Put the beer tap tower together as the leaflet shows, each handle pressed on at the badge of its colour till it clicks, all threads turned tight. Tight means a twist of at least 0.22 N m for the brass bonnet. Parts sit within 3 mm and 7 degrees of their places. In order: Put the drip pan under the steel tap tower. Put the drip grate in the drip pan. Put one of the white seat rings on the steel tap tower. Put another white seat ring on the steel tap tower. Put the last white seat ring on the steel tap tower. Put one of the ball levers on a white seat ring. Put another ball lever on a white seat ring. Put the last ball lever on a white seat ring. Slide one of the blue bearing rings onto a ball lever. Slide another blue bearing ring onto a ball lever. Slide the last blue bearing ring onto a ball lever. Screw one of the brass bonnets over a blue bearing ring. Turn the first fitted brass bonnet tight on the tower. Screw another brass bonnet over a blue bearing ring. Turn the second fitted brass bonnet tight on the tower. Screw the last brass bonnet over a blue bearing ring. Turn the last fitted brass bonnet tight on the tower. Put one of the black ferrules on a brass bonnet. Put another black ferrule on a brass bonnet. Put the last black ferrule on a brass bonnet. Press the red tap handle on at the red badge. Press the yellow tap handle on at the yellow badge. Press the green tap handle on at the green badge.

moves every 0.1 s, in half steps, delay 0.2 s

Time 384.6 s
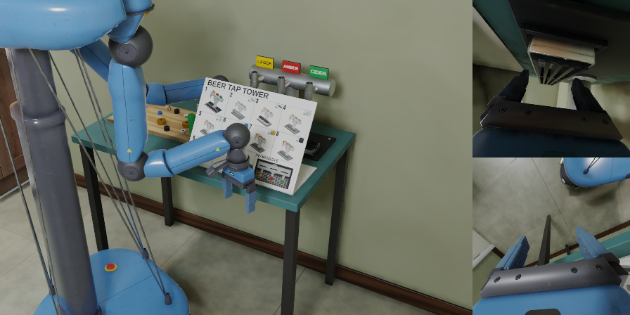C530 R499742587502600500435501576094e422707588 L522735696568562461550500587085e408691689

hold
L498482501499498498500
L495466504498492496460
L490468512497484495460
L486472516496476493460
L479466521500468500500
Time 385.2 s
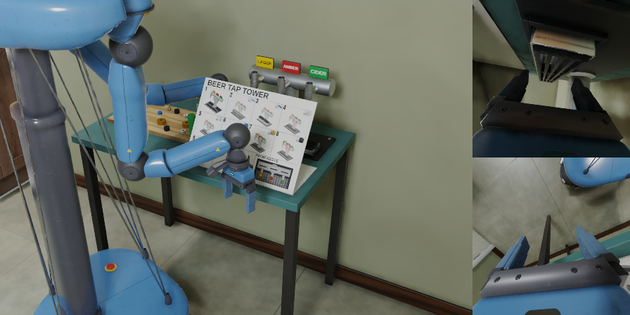C530 R499742587502600500435501576094e422707588 L521732696570560462548500588085e406693689

L474456524503462510500
L468438527504458522460
L459426531505452533468
L445426538502446537500
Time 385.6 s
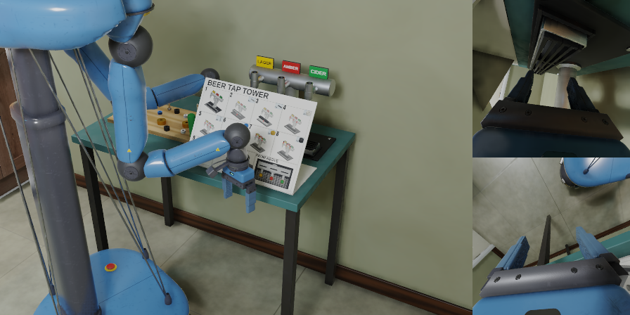C530 R499742587502600500435501576094e422707588 L517724701576561479526500597060e398698685

L430438539500440536500
L412458543497434530500
L397476544494430523500
L386492545491428518500
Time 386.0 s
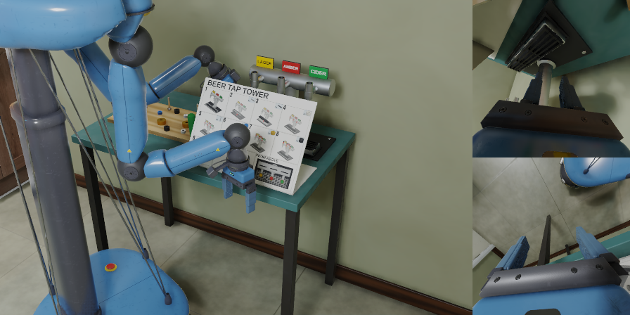C530 R499742587502600500435501576094e422707588 L505709708561579508486501599029e400697683

L383498544492428515500
L391506540493432512500
L405510533494438510500
L424512526496450506500
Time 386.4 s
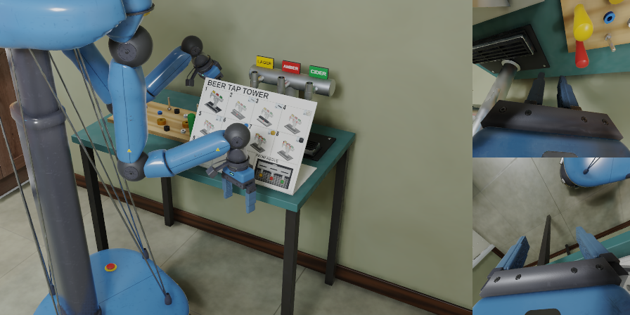C530 R499742587502600500435501576094e422707588 L481706718539587530438501578028e395700681

L443510519497462504500
L460506513497474504500
L475504508499484503500
L487504504498492501500
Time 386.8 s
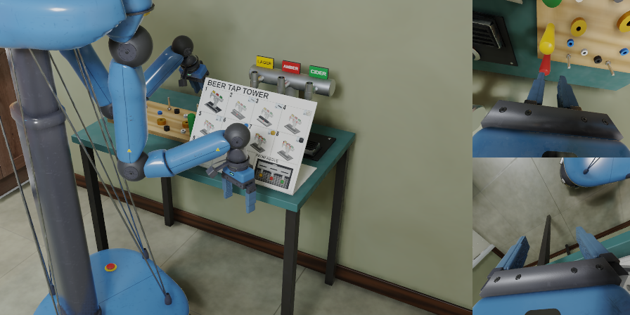C530 R499742587502600500435501576094e422707588 L465707723524589539414501551028e389702680

L494502501
hold
L500500500501500502500
hold
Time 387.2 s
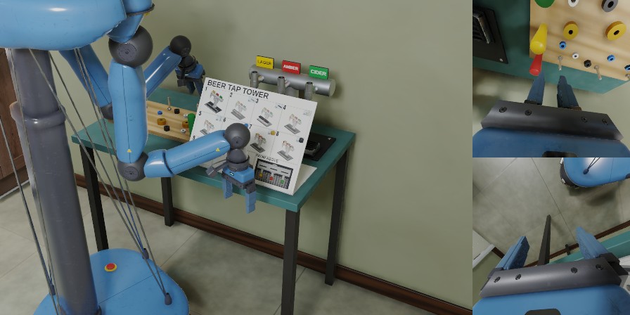C530 R499742587502600500435501576094e422707588 L460708725519590540409501542028e388702680

hold
R500498500 L500498500
R500492500 L500492500
R500482500e500484500 L500482500e500484500
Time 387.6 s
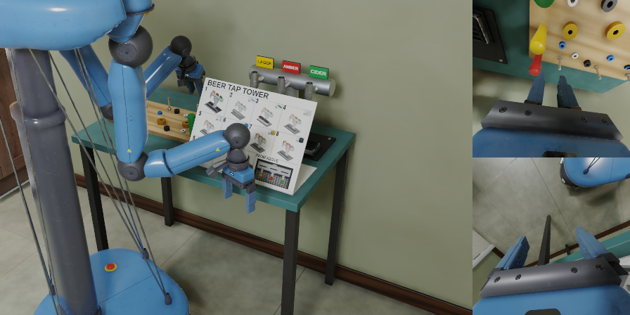C530 R499742587502600500435501576094e422707588 L460708725518590540409500542028e388702680

R500470500e498466501 L500470500e497468499
R500458500e500458500 L498458501e497458499
R499450498e503458501 L497450499e503458501
R500450500e503460501 L500450500e503458501
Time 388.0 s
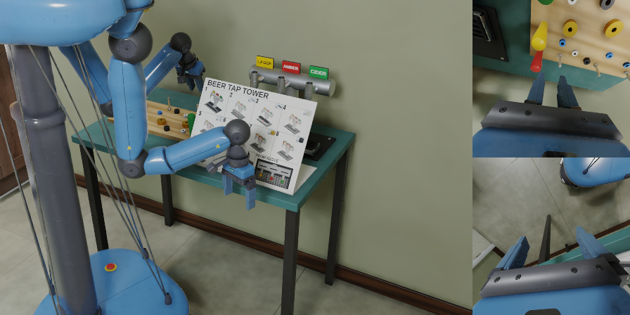C530 R499738587502600500435501576094e422704588 L460704725518590540409500542028e389699680

R500454500e502460499 L502454499e503458501
R500458500e500460500 L500458500e500460500
R500462500e500460500 L500462500e497460499
R500462500e498460501 L498462501e497460499
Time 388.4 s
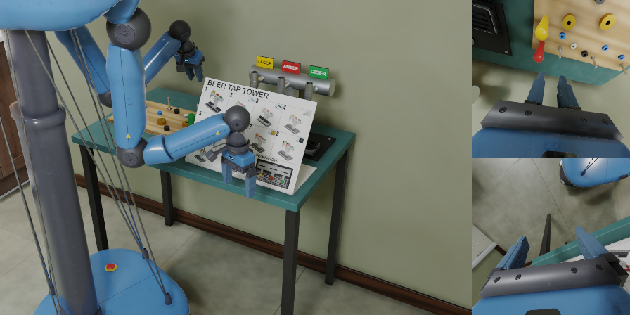C530 R499727587502600500435501576094e423695588 L460694725518590540409500542028e390689681

R498460501e500460500 L498460501e497460499
R498458501e500460500 L500458500e500460500
R500460500e500460500 L500460500e499460498
R502460499e500460500 L500460500e499460498
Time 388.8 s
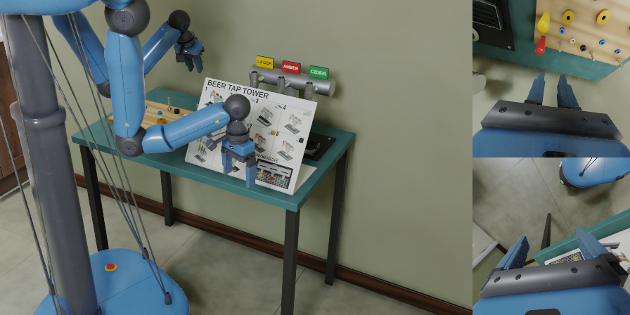C530 R499718587502600500435501576094e423686588 L460685725518590540409500542028e389680681

R500460500e500460500 L499460498e497460499
R500460500e500460500 L499460498e499460498
R499460498e500460500 L500460500e500460500
R499464498e498460501 L500464500e497462499
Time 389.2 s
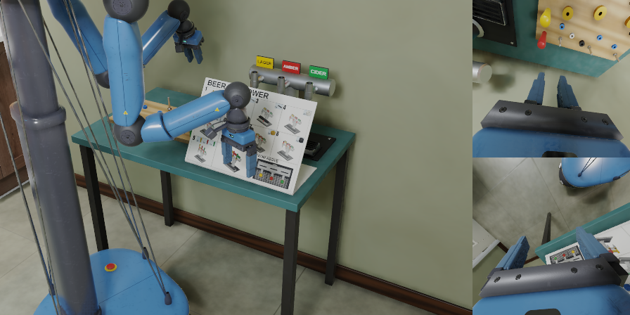C530 R499711587502600500435501576094e423677588 L460677725518590540409500542028e389671681

R498476501e496462500 L500476500e492466497
R500490500e496478500 L500490500e492482497
R500498500
L500498500
